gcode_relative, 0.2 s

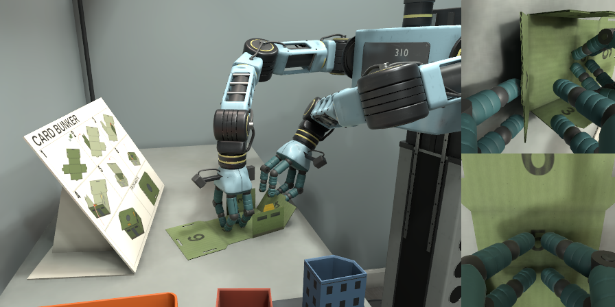R 522 -11 816, 1 0 -100, 9 -100 0, 4, tips 19 -10 131, 19 10 131, -19 10 131, -19 -10 131. L 403 -41 852, 60 5 -79, 79 7 61, 25, tips 19 20 131, 19 -20 131, -19 -21 131, -19 20 131. Base. Camera 804 670 1204, -36 -88 -29, -92 39 -2

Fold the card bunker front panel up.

T1 G91 G1 X-0.1 Y-0.7 Z1.0 A0.0 B0.0 C0.0 S4.6
T2 G91 G1 X10.4 Y3.7 Z6.5 A0.0 B-3.1 C0.0 S23.3
T2 M100 (middle) 0.0 0.9 -1.0
T2 M100 (ring) 0.0 0.2 0.6
